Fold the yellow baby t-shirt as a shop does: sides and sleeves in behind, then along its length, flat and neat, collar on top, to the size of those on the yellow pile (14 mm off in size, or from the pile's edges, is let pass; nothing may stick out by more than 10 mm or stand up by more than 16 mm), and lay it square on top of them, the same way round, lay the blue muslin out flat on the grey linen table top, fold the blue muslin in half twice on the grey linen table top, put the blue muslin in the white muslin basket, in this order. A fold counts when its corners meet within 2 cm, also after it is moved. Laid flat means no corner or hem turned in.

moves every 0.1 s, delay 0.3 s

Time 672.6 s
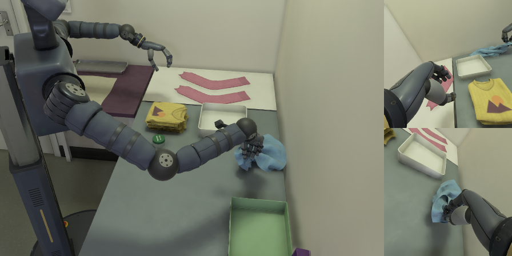C537 R552735517500600499542501591000t515537626i522551626m504551628r487547622l472549609e480690450 L466707635531589467405528485039t515480624i521426625m504425625r487426622l472424609e348672657

R489483495503506497500
R489482495503506497500
R489482494503506497500
R489484495503506498500
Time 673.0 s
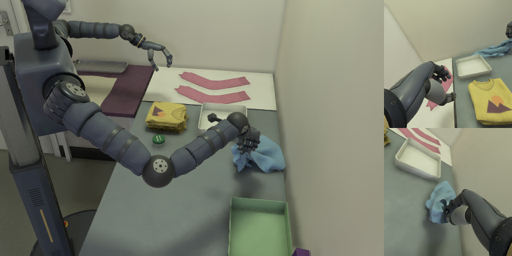C537 R548727515504600502550496586000t515537626i522551626m504551628r487547622l472549609e477688441 L466707635531589467405528485039t515480624i521426625m504425625r487426622l472424609e348672657

R490485495502505498500
R492488496501504498500
R493490497501503498500
R495493498501502499500
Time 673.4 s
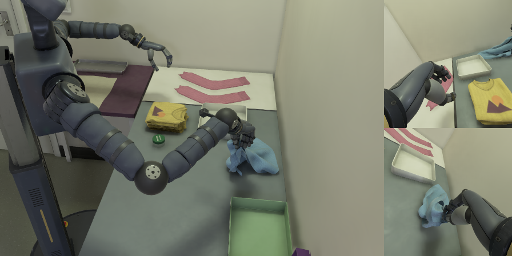C537 R543719513508599506558490581000t515537626i522551626m504551628r487547622l472549609e473686433 L466707635531589467405528485039t515480624i521426625m504425625r487426622l472424609e348672657

R497496498501502500500
R498498499
hold
R500500500
